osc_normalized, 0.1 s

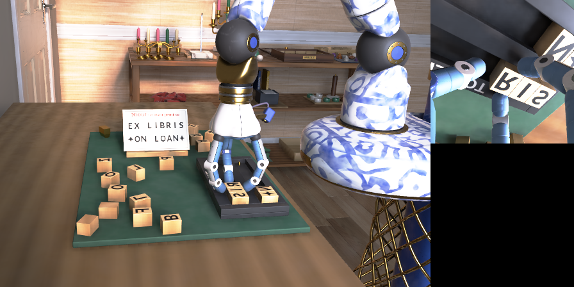R 424 172 44, -1 8 -100, -3 100 8, 37, tips 0 -27 146, 23 12 146, -24 11 146. Base. Camera 624 927 377, -20 -93 -32, -98 20 5

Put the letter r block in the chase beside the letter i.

[0.000, 0.000, 0.000, 0.000, 0.000, 0.000, 0.39, 0.000, 0.000, 0.000, 0.000, 0.000, 0.000, 0.000, 0.000, 0.000, 0.000, 0.000, 0.000]
